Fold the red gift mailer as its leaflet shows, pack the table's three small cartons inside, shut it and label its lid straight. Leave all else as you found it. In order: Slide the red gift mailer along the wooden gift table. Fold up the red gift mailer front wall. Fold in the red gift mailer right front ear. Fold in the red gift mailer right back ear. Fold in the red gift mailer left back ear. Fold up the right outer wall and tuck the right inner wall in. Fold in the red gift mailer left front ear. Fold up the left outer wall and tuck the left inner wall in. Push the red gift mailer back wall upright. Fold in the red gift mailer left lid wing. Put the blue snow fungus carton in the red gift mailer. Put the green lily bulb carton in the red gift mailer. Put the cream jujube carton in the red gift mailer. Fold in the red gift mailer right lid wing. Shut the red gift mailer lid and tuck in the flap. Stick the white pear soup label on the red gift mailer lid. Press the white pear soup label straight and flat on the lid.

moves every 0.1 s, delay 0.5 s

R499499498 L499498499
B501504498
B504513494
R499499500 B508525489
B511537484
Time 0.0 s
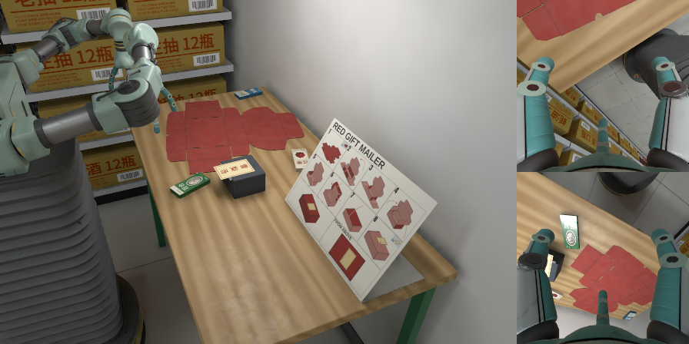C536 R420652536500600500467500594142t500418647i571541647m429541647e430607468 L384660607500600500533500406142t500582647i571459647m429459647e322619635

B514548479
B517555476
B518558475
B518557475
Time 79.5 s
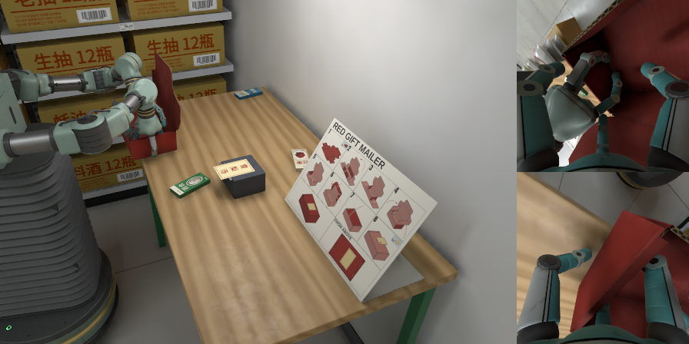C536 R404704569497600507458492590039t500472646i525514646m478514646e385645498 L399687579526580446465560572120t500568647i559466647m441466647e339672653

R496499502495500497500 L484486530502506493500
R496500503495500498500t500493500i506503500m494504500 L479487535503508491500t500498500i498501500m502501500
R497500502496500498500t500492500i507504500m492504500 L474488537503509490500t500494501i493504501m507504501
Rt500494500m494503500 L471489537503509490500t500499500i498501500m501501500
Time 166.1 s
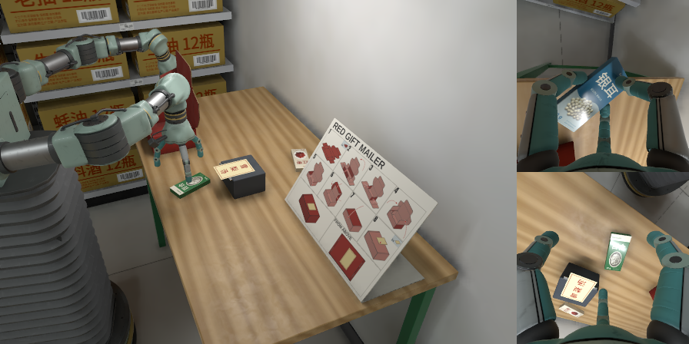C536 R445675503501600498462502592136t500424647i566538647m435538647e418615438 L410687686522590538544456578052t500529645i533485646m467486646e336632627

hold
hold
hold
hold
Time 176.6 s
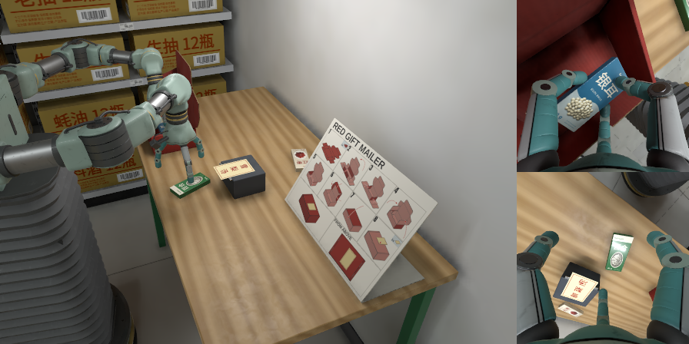C536 R446675502501600499459502591136t500424647i566538647m435538647e421615436 L413692594517590459536456418052t500529645i533485646m467486646e332634623

hold
hold
hold
hold
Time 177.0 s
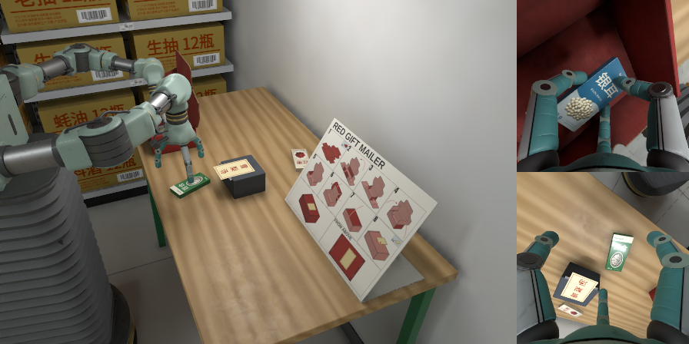C536 R446675502501600499459502591136t500424647i566538647m435538647e421615436 L413701594517590459536456418052t500529645i533485646m467486646e332638623

hold
hold
hold
hold
hold
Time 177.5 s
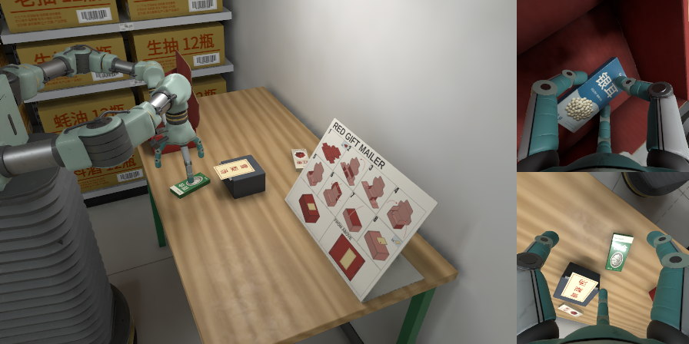C536 R446675502501600499459502591136t500424647i566538647m435538647e421615436 L413703594517590459536456418052t500529645i533486646m467486646e333639623

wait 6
R500499481 L499499498i490502498
R501499462 Lt500503500i492501498m508501498
R502499442 L499498497t500508501i499497500m501497500
R502498433 L500497496t500509502i501496501m499495501
R502499429 L500497496t500515502i509491501m491491501
R502499429 L500497497t500506501i503493501m496493501
R502499429 L500493498t500510500i510490500m490490500
R502499429 L499487498i509490500m490490500
R502499428 L499474499i510491500m490491500
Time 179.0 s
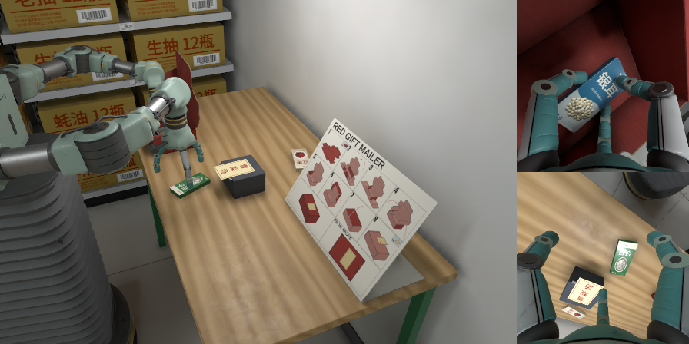C536 R447675494501600499460502591136t500424647i566538647m435538647e421615428 L412703594517590459536456418054t500532645i534486646m467486646e333639623

R502499427 L499462498i503498500m494496499
R502498427 L499451498i498503500m498499499
R502499427 L499447498m502503500e502478501
R502499428 L500448496m504504500
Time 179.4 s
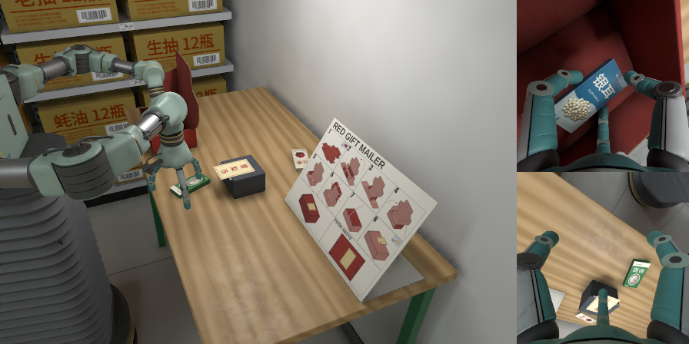C536 R448675471501600499459501591136t500424647i566538647m435538647e418614407 L413702593517590459536456418071t500544647i538479646m463479647e333638623

R502499428 L501455490t500501500i500501500m503503500
R502499429 L504470473502499501500
R502499429 L509485456504497502500t500502500i501499500m499500500
R502499435 L515496442506494504500t500502500i501499500
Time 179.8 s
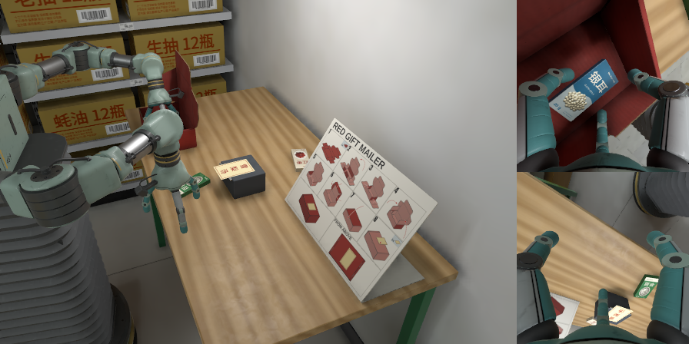C536 R449675449501600499459501591136t500424647i566538647m435538647e411615389 L413693593517590459536456418089t500549647i545473647m453471646e332635623

R502499444 L521500435508492505500t500503500i502499500m498500500
R501499463 L525501433509491506500
R500499480 L528502433510490506500t500502500i502499500m498499500
L530502435510490506500
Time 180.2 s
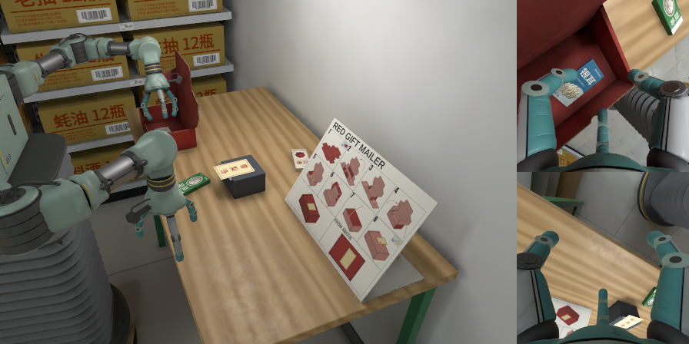C536 R450675429501600499459501591136t500424647i566538647m435538647e402615374 L413680592517590459536456418084t500549647i543475647m456474646e333629623

L532502436510490506500t500502500i502499500m498498500
L533503436510490507500i502499500
L533504436510490507500t500503500i503498500m498499500
L532506436511489507500
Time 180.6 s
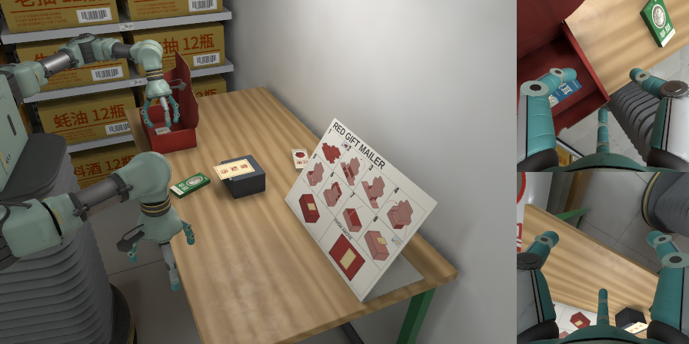C536 R451675409501600499459501591136t500424647i566538647m435538647e395616365 L418678575516593467543463417087t500552647i544474647m455474646e346628619

L531508437512489507500t500503500i503498500m497499500
L525513441512489507500
L519516447511490506500
L510513464507493504500
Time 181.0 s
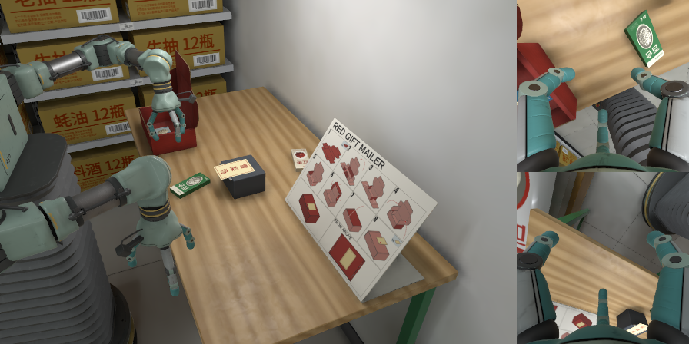C536 R451675406501600499459501591136t500424647i566538647m435538647e394616364 L430679552511597480555478420092t500554647i546473647m453473646e366625606

L504507481
L500502494
hold
hold
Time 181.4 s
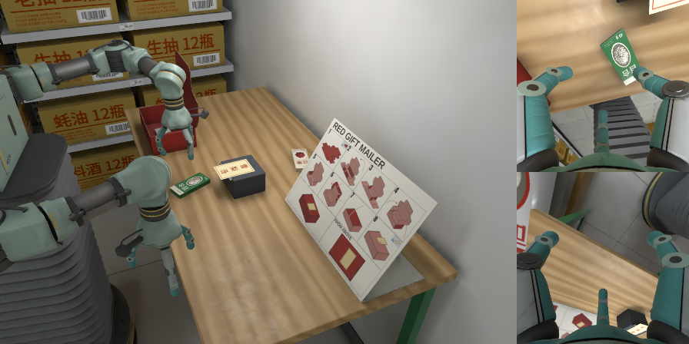C536 R451675406501600499459502591136t500424647i566538647m435538647e394616364 L440682532504600493566493425098t500557647i549471647m451472646e385622584

hold
hold
hold
R498498501 L499499502
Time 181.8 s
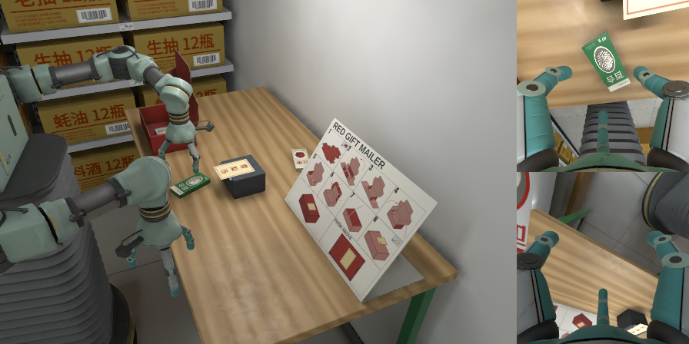C536 R451675406501600499459501591136t500424647i566538647m435538647e394616364 L443686523500600500570500429099t500557647i550471647m450472646e392622572

R498498502
hold
hold
hold
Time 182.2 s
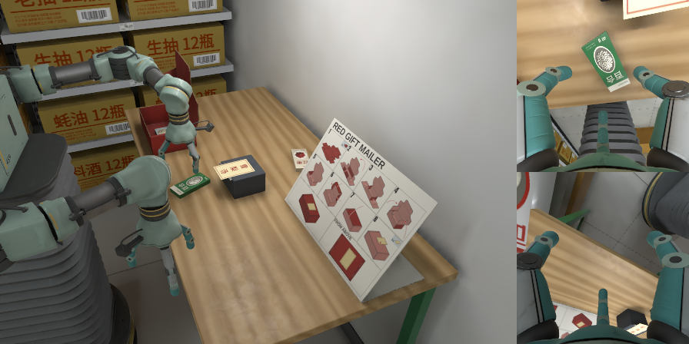C536 R451675406501600499459501591136t500424647i566538647m435538647e394616364 L443686523500600500570500429099t500557647i550471647m450472646e392622572

L498511501
L498524500
L498535500
L499538499i499500500
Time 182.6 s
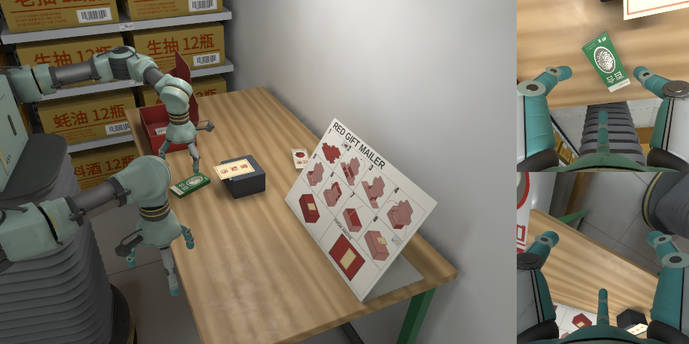C536 R451675406501600499460501591136t500424647i566538647m435538647e394616364 L443686523500600500570500429099t500557647i550471647m450472646e392622572

L499534499
L498529500t500499500i499501500m501500500
L498523500
L498520500t500496500i497502500m504502500
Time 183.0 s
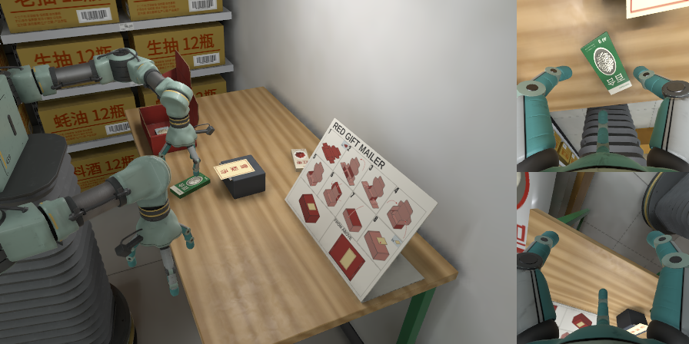C536 R451675406501600499459501591136t500424647i566538647m435538647e394616364 L443690523500600500570500429099t500557647i550471647m450472646e392624572

L500513500t500496500i496502500
L500507500t500496500i496502500m505503500
Li496503500m505503500
L500500499500500500500i496503500
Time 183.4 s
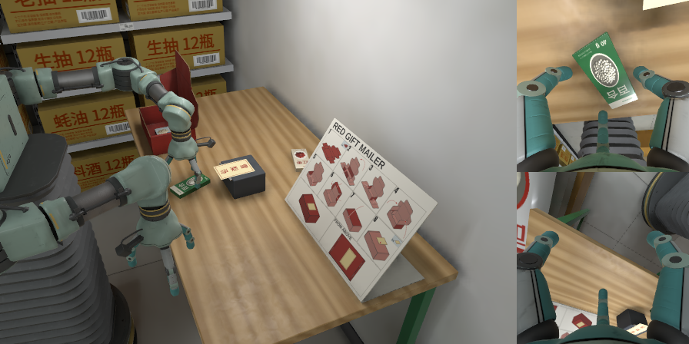C536 R451675406501600499459501591136t500424647i566538647m435538647e394616364 L443701523500600500570500429098t500557647i549471647m451472646e392631572

Lt500497500
Lt500496500i496503500m505503500
Lt500495500i496503500
Lt500495500i496503500
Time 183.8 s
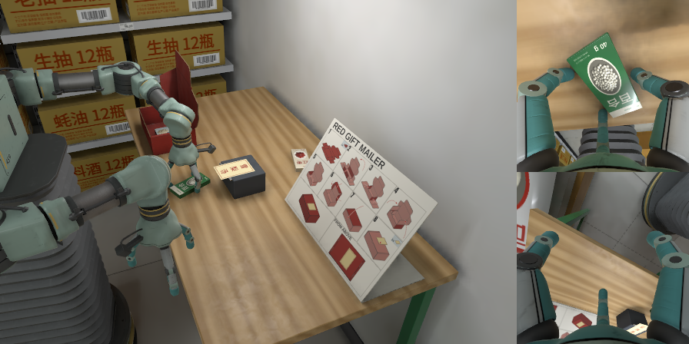C536 R451675406501600499459501591136t500424647i566538647m435538647e394616364 L443705523500600500570500429091t500553647i546472646m454473646e392635571

Lt500495500i496503501m504503501
Lt500496500i496503501
Lt500501500i496503500
Lt500501500m500501500
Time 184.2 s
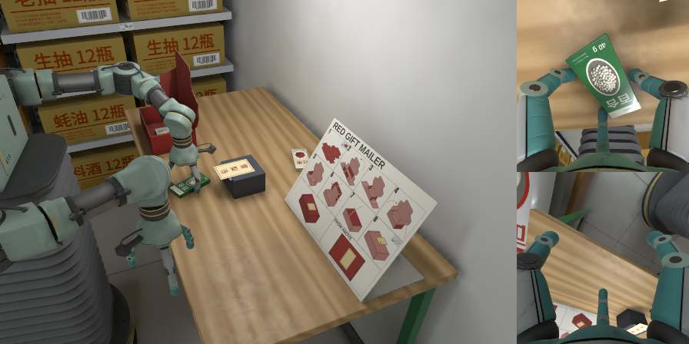C536 R451675406501600499459501591136t500424647i566538647m435538647e394616364 L443706522500600500570500429084t500549647i544474646m458475646e393635570

Li496503500
Lt500497500i498501500m503502500
Lt500493499i493504499m508505499
Lt500489498i489507498m512507498
Lm512507498
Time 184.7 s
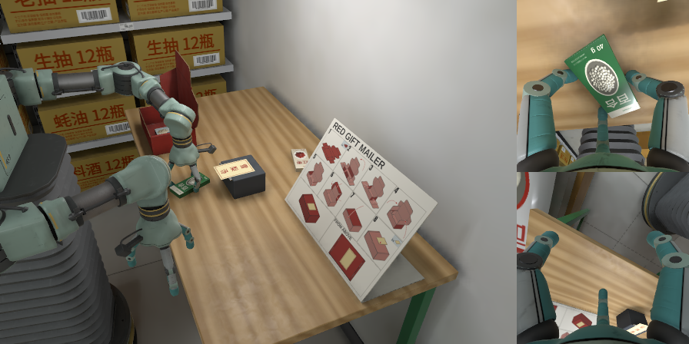C536 R451675406501600499459501591136t500424647i566538647m435538647e394616364 L443705522500600500570500429078t500546647i541476647m460476647e393635570

Lt500489498i488508498m511507498
hold
L499500501
Li490508498
hold
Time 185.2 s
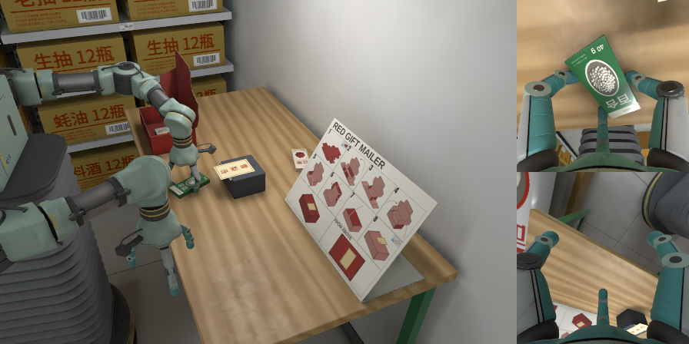C536 R451675406501600499459501591136t500424647i566538647m435538647e394616364 L443706522500600500570500429073t500545646i539477646m463478646e393635570

hold
L499497501
L499491501
L499481501i491508498m508508498
L498469501
L498460500
L498454500i492509499
L498459500
L499472501
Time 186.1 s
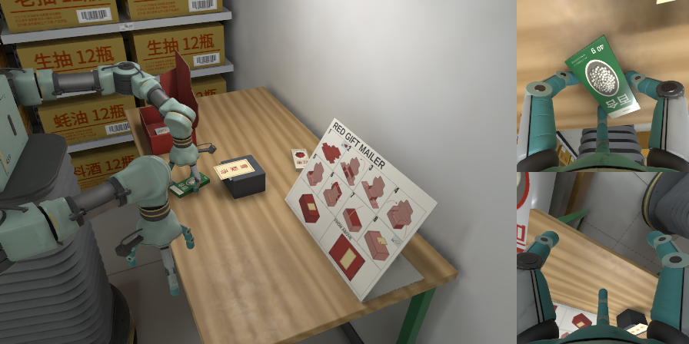C536 R451675406501600499459501591136t500424647i566538647m435538647e394616364 L443705522500600500570500429070t500544646i537478646m464478646e393634570

hold
hold
hold
hold
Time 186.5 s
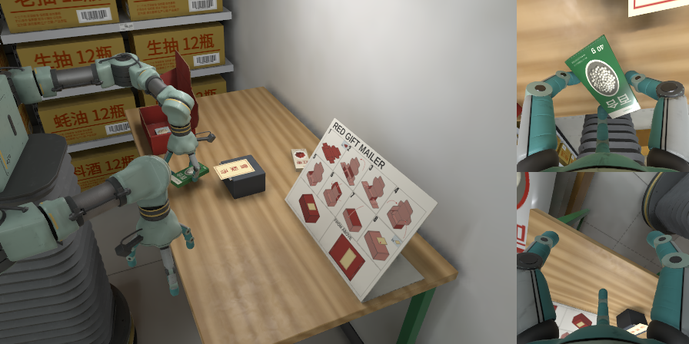C536 R451675406501600499459501591136t500424647i566538647m435538647e394616364 L443693522500600500570500429070t500544646i537478646m464479646e393628571

L489497514500493500500i493509498m506508499
L480495529500487500500
L471493546500480500500
L467490554500478500500
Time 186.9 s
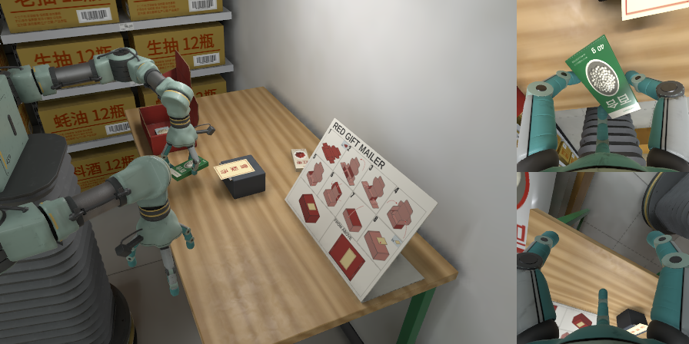C536 R451675406501600499459501591136t500424647i566538647m435538647e394616364 L443688522500600500570500429070t500544646i537478647m464479646e392623571

L466488558500476500500
L466487559500476500500
L467486559500475500500
L468485560500475500500
L470485560500475500500
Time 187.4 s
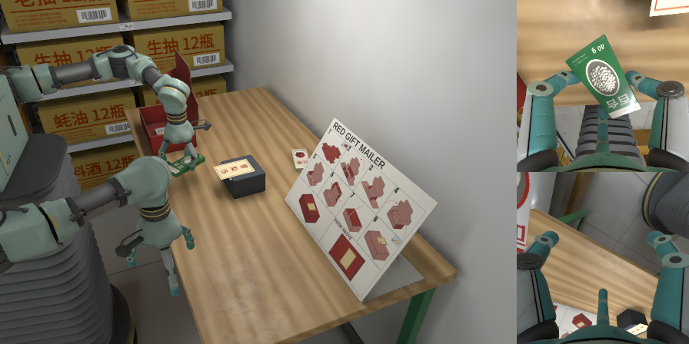C536 R451675406501600499459501591136t500424647i566538647m435538647e394616364 L439688529500600500577500437070t500545646i537478646m464479646e389623579

L471486560500476500500
L473488559500476501500
L475489558500476501500
L476491557500476501500i494510498m505508499
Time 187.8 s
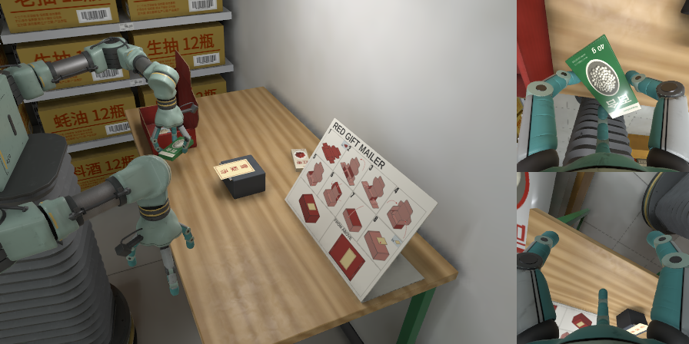C536 R451675406501600499459501591136t500424647i566538647m435538647e394616364 L429684547500600500591500459070t500545646i537478646m464479646e377621595

L478494555500475500500
L480497553500475500500
L483501551500475500500
L486505548501476500500
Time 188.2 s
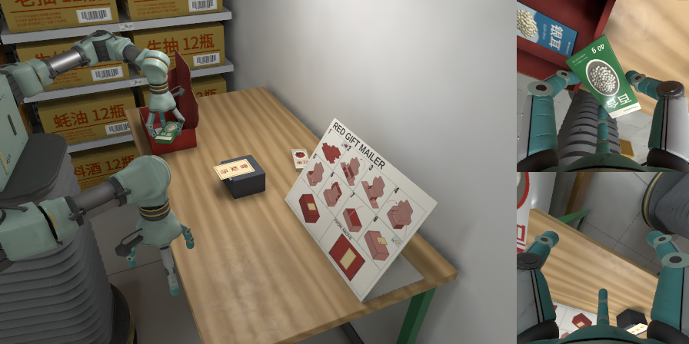C536 R451675406501600499459501591136t500424647i566538647m435538647e394616364 L421680564501600500598499482070t500545646i537478646m464479646e362620608

L488508543501477500500
L492507530501484500500
hold
Li493508498m504508498
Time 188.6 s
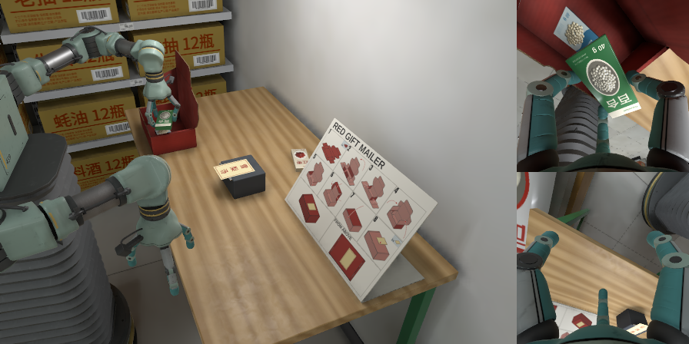C536 R451675406501600499459501591136t500424647i566538647m435538647e394616364 L413678584500600500599500512071t500545646i537479646m464479646e350620616

L499499501500499500500
hold
hold
L498512499
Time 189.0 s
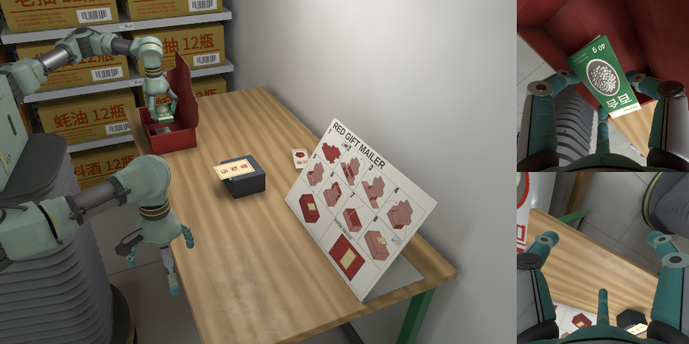C536 R451675406501600499459502591136t500424647i566538647m435538647e394616364 L409680598500600500593500537071t500545646i538479646m464479646e342623620

L498525500
L497537500
L497540500
L497537500
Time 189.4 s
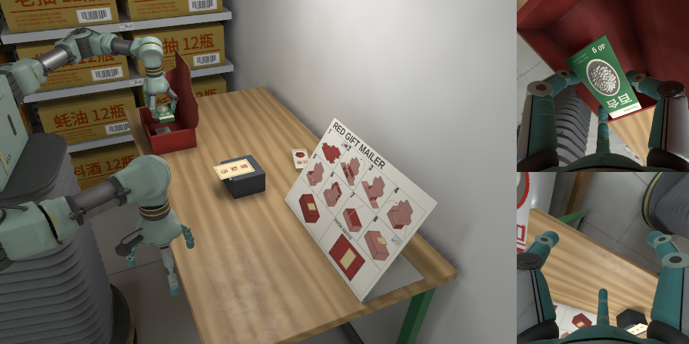C536 R451675406501600499459502591136t500424647i566538647m435538647e394616364 L409681600500600500592500540071t500545646i537479646m464480646e341623620

L498531500
L498524500
L498518499
L499511499
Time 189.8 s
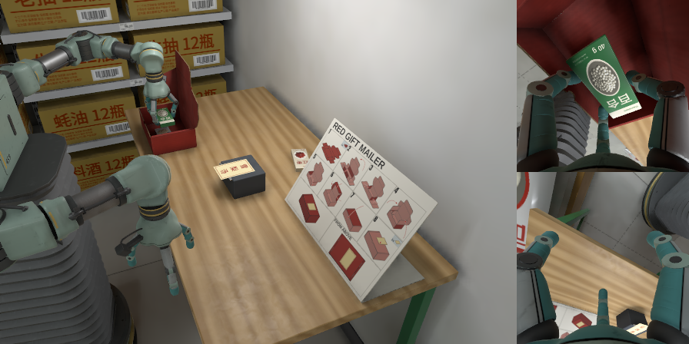C536 R451675406501600499459502591136t500424647i566538647m435538647e394616364 L408685599500600500592500539071t500545646i537479646m464480646e341626621

hold
hold
hold
hold
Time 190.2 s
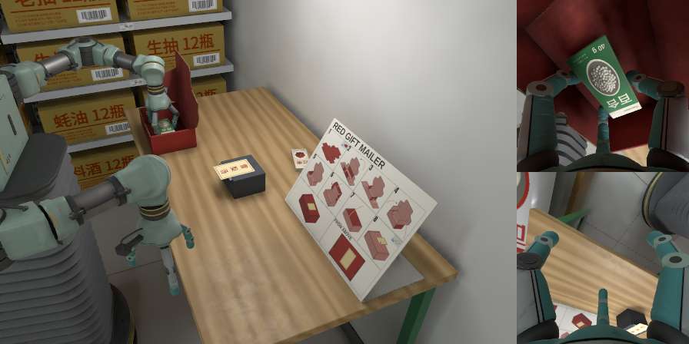C536 R451675406501600499459502591136t500424647i566538647m435538647e394616364 L408698600500600500592500539071t500545646i537479646m464480646e341631621

L499499500
hold
hold
L499499500
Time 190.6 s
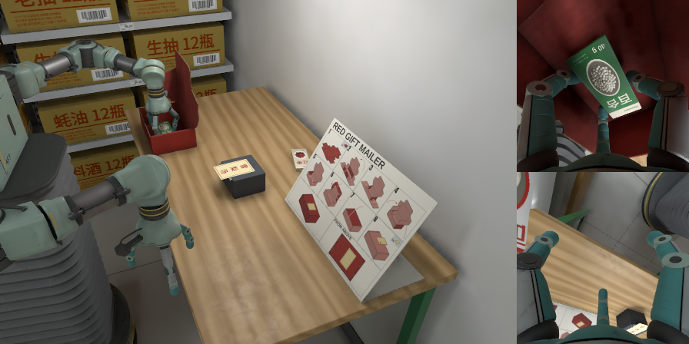C536 R451675406501600499459502591136t500424647i566538647m435538647e394616364 L408701600500600500592500540071t500545646i537479646m464480646e341632621

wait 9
L499500500
L498501499t500491499i495507499m503506500
L498502499t500496500i498503500m501502500
Lt500501500i501500500m499500500
Lt500502500i502499500m498499500
hold
Li502499500m498499500
L497501500t500502499i504498500m496498500
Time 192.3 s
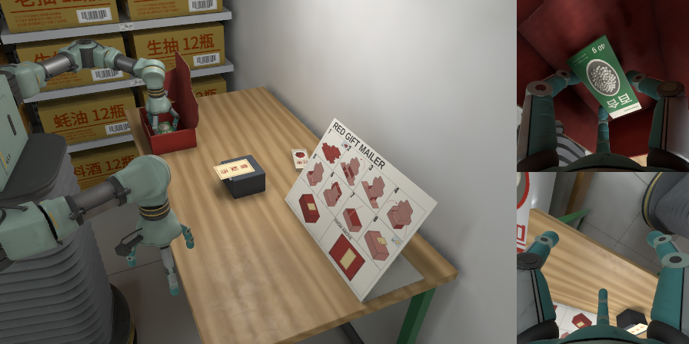C536 R451675406501600499459502591136t500424647i566538647m435538647e394616364 L408701600500600500592500540071t500546647i537479646m464480646e341632621

Lt500507500i509494501m489494501
Lt500508500i511493501m488492501
Lt500504500i511493501m488492501
Lt500499500i509494500m495496500
Li502498500m501500500
Li497501500m503502500
Li496502500
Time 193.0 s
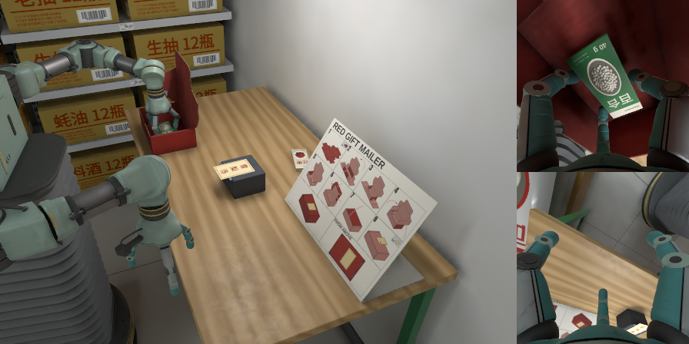C536 R451675406501600499459502591136t500424647i566538647m435538647e394616364 L408701599500600500592500539076t500550646i539478646m462479646e341632621

Lt500501500i498501500m501500500
L499493499
L499487499
L499474500m499500500
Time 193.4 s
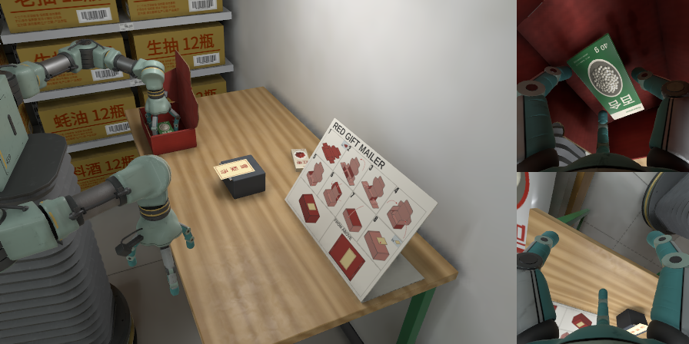C536 R451675406501600499459502591136t500424647i566538647m435538647e394616364 L407701599500600500592500539097t500554646i550471646m451472647e341633621

L499463500
L499452500
L498447499
L498445499
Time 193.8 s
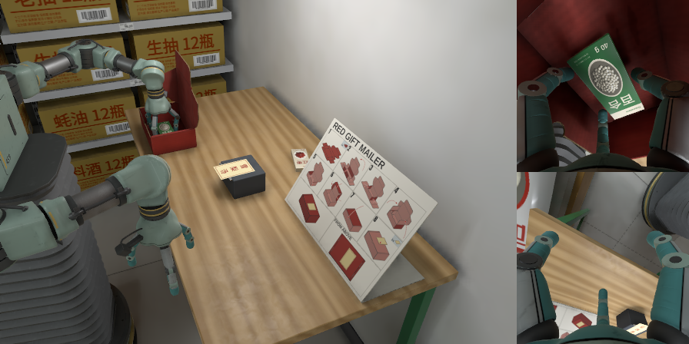C536 R451675406501600499459502591136t500424647i566538647m435538647e394616364 L407701599500600500592500540093t500554646i547472646m453473647e340632621

L499445499
L499441500
L499436500
L499432500
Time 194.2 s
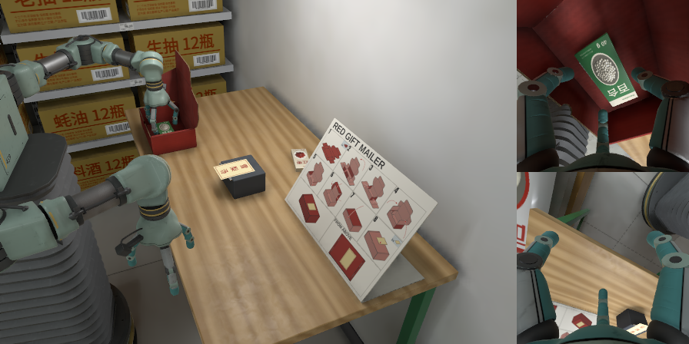C536 R451675406501600499459502591136t500424647i566538647m435538647e394616364 L407694599500600500592500540093t500554646i547472646m453473647e340628621

L499433499
L499450499
L499471499
hold
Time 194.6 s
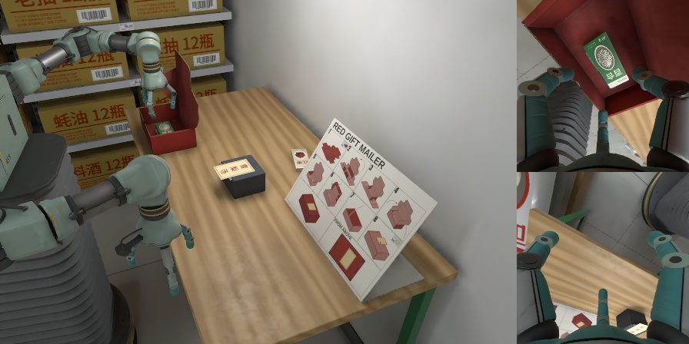C536 R451675406501600499459502591136t500424647i566538647m435538647e394616364 L407674599500600500592500540093t500554646i547472646m453473647e340620621

hold
hold
hold
B500500502
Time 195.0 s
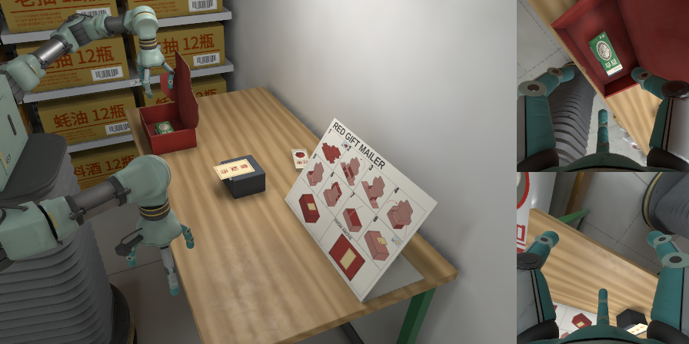C536 R451675406501600499459502591136t500424647i566538647m435538647e394616364 L407654599500600500592500539093t500554646i547472646m453473647e341610618

B502500507
B504500515
B506500525
B507499534
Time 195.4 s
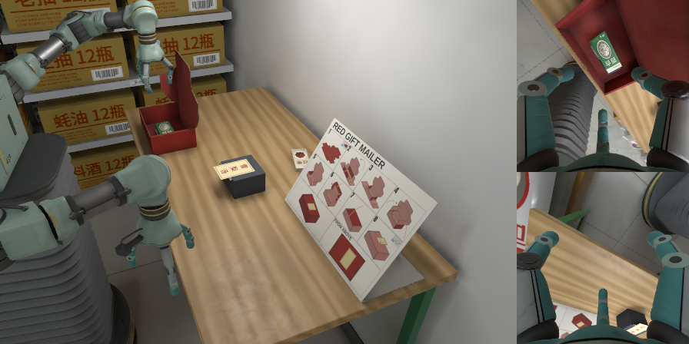C536 R451675406501600499459502591136t500424647i566538647m435538647e394616364 L407652599500600500592500540093t500554646i547472646m453473647e341609618

B509499543
B511500550
B513500558
B515500564
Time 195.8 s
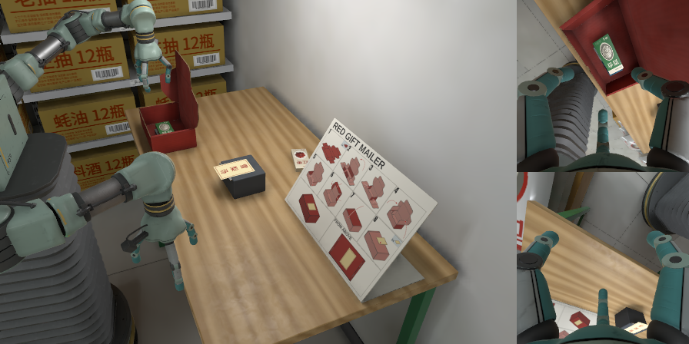C536 R454675410501600499457501590136t500424647i566538647m435538647e397616366 L405651602500600500591500542093t500554646i547472646m453473647e339609619

B516500571
B517500575
L498499500 B518500580
B519500583
